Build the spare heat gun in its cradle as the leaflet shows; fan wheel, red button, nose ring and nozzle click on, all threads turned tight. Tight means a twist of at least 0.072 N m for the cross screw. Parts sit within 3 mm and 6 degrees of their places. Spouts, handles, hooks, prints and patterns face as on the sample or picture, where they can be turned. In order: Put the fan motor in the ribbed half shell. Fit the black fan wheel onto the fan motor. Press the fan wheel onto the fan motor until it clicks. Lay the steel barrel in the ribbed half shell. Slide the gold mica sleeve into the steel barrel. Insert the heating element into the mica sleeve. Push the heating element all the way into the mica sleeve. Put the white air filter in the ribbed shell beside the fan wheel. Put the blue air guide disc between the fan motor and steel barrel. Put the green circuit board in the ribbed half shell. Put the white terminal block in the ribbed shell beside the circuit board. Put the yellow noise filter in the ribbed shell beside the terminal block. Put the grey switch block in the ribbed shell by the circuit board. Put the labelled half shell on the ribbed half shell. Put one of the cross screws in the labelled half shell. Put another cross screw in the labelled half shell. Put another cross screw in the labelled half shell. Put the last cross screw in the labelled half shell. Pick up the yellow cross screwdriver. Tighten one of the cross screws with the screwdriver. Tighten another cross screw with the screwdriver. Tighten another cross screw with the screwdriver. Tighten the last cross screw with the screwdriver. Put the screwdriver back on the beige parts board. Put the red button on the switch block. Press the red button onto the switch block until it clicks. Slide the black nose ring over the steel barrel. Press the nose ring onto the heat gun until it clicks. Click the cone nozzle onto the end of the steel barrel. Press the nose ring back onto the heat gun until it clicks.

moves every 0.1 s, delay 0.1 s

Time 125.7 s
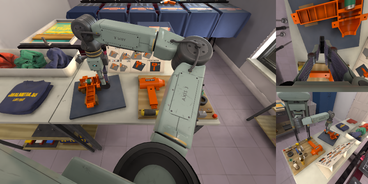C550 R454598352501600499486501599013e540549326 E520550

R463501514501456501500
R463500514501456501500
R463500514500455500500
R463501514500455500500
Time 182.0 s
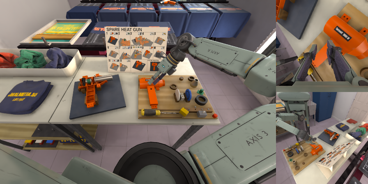C550 R524608359452588498567538563028e585544276 E520550

R551497481493530477500e505496476
R546497484494527479500e505501482
R538498487496523483500e505506489
R529498491497518487500e505509494
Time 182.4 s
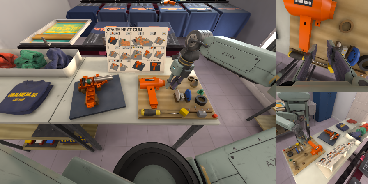C550 R548607351485599501597515521028e588542265 E520550

R520499493498512491500e504508497
R511499496499507494500e503507500
R505500499499503497500e501503501
hold
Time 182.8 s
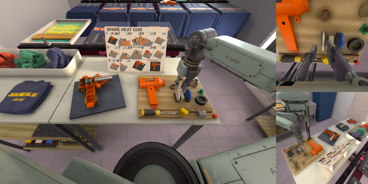C550 R557606347499600500600501500028e590545262 E520550

hold
hold
R499508499
R498515499501500500500
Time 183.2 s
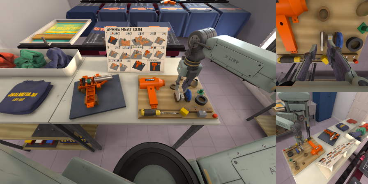C550 R557606347500600499600500500028e589545263 E520550

R499514500
R500508500
R500504500
hold
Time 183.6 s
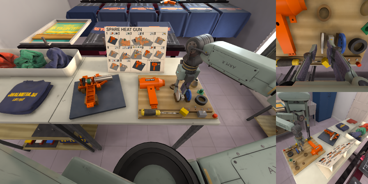C550 R557611347500600500600500500028e590547263 E520550

R500500500
R500500500500500500478
hold
hold
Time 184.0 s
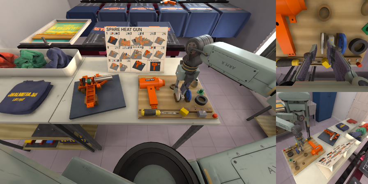C550 R557611347500600500600500500026e590547263 E520550

hold
hold
hold
hold
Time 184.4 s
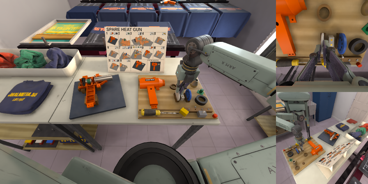C550 R557611347500600500600500500006e590547263 E520550

hold
R500497500
R500493500
R500487500e501503501
R500481500e503508502
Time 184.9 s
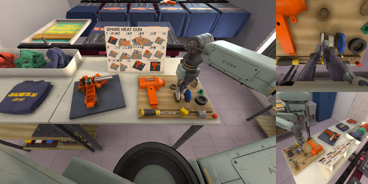C550 R557609347500600500600500500006e590546262 E520550

R500475500e500501502
R500470500e496490501
R498466500e494486501
R495464501e493484503
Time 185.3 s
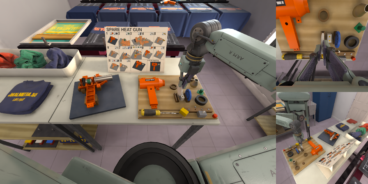C550 R557598347500600500600500500006e590546263 E520550

R487465502e492484507
R478469503500499500500e491484510
R468477505
R458484506499498500500e491496526
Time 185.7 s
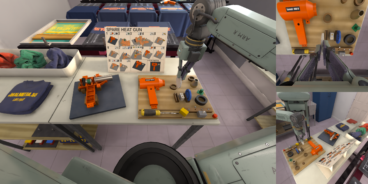C550 R550583348500600501600500501006e587540265 E520550

R447490508499497501500e490503535
R439496509500496501500e485498538
R435499510500496501500e481498541
R433499510500497501500e478504547
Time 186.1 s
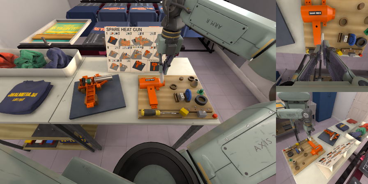C550 R526580351499600500600501505006e581538279 E520550

R434500510500497501500e473503546
R434501510500496501500
R433500509500496501500e464503544
R433500510501497501500e461508544
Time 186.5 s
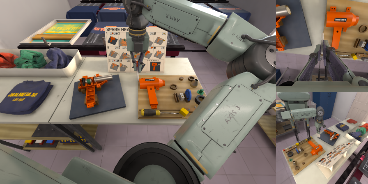C550 R496580356499600499599501511006e569537299 E520550

R434501511501497502500e456502538
R432500510500496502500e451497533
R432499510500496501500e447497530
R433500510501497501500
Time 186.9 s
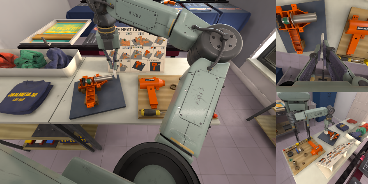C550 R466580360497600499599503516006e549538317 E520550

R433501510501497501500
R434501510501496501500
R435501511501496502500
R438504511500497502500
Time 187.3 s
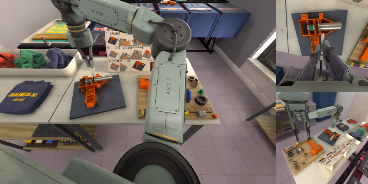C550 R437580364497600499598503521006e523538327 E520550

R448510509500498501500
R458515507501498501500
R471520506
R483524505501499501500
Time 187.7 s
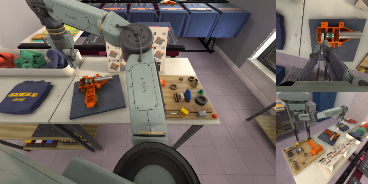C550 R416585367496600498597505525006e500542330 E520550

R492524503
R498521501
R500515501
R501509501
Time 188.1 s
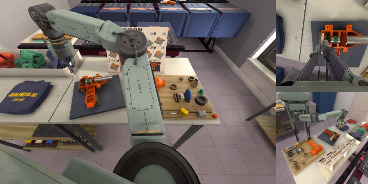C550 R412594368495600499597505525006e496547332 E520550

hold
R501501500
hold
hold
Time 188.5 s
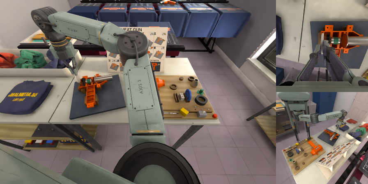C550 R412596368495600499597505525006e497548332 E520550

R500502500
R499504499500500501500
R500507498
R500508498499500502500
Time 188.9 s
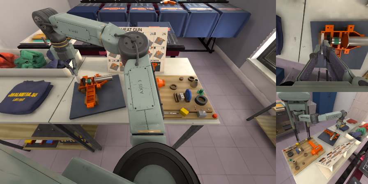C550 R412597368494600499597506525006e498548332 E520550

R500508499
R500507499
R500507499
R500507500
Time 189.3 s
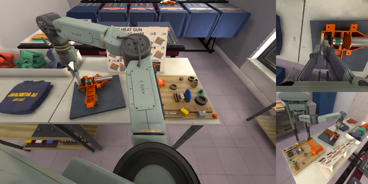C550 R412601367493600498597507525006e499550333 E520550

R500508501
R500508500
R500507500
R500506500
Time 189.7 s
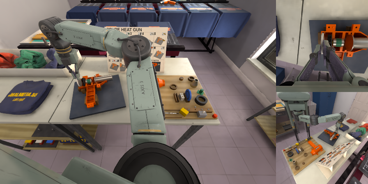C550 R412604367493600498597507525006e500551333 E520550

R500507500
R500507500
R500506500
R500504500
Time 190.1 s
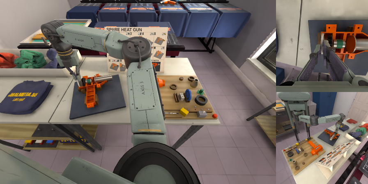C550 R412607367493600498597507525006e500553334 E520550

hold
hold
R500500500500499500508
hold
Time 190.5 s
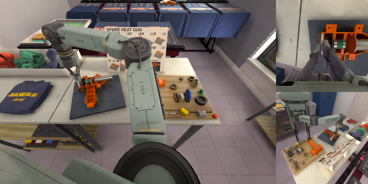C550 R412608367493600498596507525006e500553334 E520550

hold
hold
hold
hold
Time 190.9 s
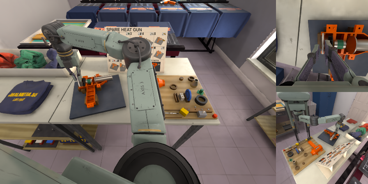C550 R412608367493600498596507526014e500553334 E520550

R500496500
R501490500
R506483499500501500500
R514480498
R529483497500501499500
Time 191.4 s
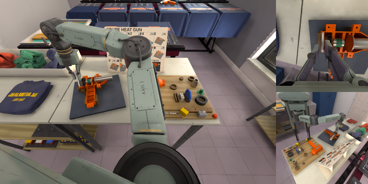C550 R413604367493600498596507525014e501551333 E520550

R543490495500502499516
R555496493500503499500
R564499492500503499500
R568501491500503499500
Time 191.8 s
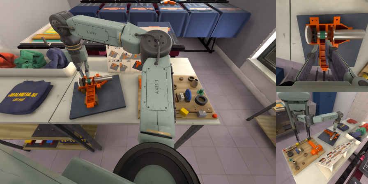C550 R430599365494600499597506523019e518546331 E520550

R568501491499503499500e561501481
R569501491499503499500
R569502492499503499500
R567502491499503498500
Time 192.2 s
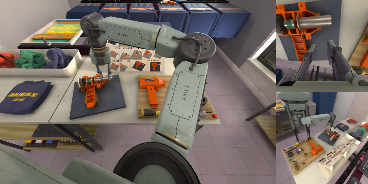C550 R456599362494600500598506519030e545546323 E520550

R568502491499503498500
R568501492499503499500
R567501492500503499500
R567502491500504498500e538509459
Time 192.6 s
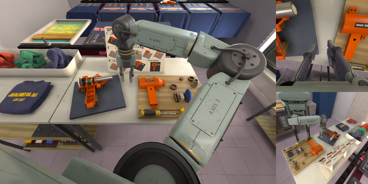C550 R486600358496600500599504514030e567547307 E520550

R569502491499504498500
R567501492499503499500
R566501492500503499500
R567502492500503498500
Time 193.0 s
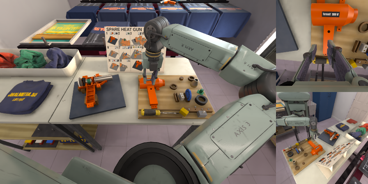C550 R519600353497600500600503508030e582551288 E520550

R567501492500503498500
R566501492500503499500
R567502491499503499500
R565504492499503498500
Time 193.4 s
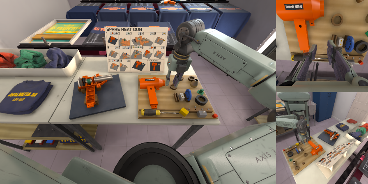C550 R548600350498600501600502504030e591554270 E520550

R557506493500503498500
R536511496
R517515498
R504511500
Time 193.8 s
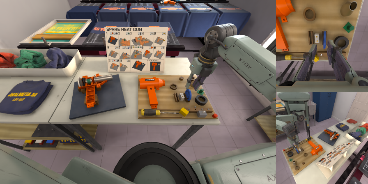C550 R571603347499600500600501500030e594558260 E520550

hold
hold
hold
R500508502
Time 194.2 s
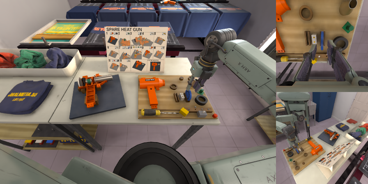C550 R573606346500600500600500500030e594559259 E520550

R500515502
R500514501
R500507500
R500502500
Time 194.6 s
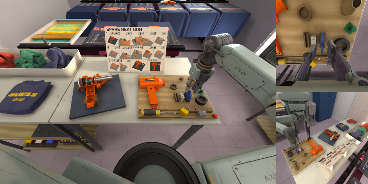C550 R573610347500600500600500500030e594561260 E520550

hold
hold
R500500500500501500477
hold
R500500500500500500500
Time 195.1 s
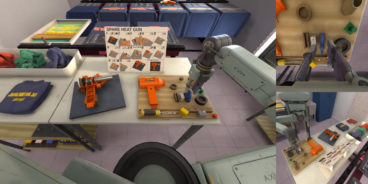C550 R573611347500600500600500499029e595561260 E520550

hold
hold
hold
hold
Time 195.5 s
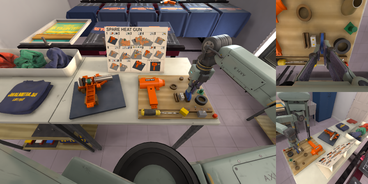C550 R573611347500600500600500499008e595561260 E520550

hold
R500497500500500500497
R500493500
R500486500
R500480500e499495501
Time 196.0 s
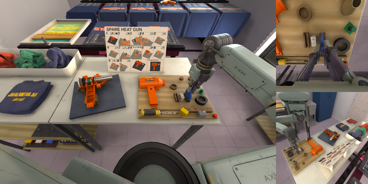C550 R573610347500600500600500499007e594560260 E520550

R500474500
R499469501
R496467501
R490466501500499500500
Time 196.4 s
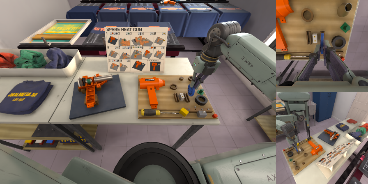C550 R573599347500600500600500499007e593556261 E520550

R479470504
R466477506500498500500
R452487510500497500500
R441494512500497501500
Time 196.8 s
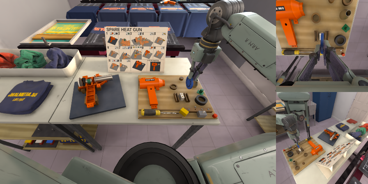C550 R564586349500600500600500501007e590549265 E520550

R435498512500497501500
R433500512500497501500
R431500513500496501500
R433500513500496501500
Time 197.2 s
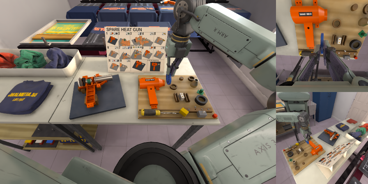C550 R536584354499600500600501506007e584544280 E520550

R431500513500496501500
R431501513500497501500
R433501513500497501500
R433500513500497502500e461501542
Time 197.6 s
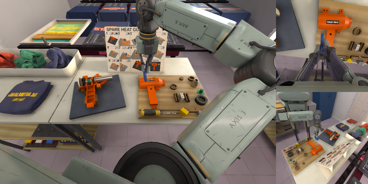C550 R506584360499600500599501512007e571539298 E520550

R432499513500496501500e457512546
R433500513501496501500e454511541
R431501513501496501500e448504535
R432500513500497501500
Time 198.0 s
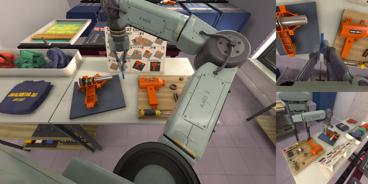C550 R480584364498600499599502517007e552541317 E520550

R431500514501497501500
R433502514501497501500
R442506512501497501500
R453512510501497501500
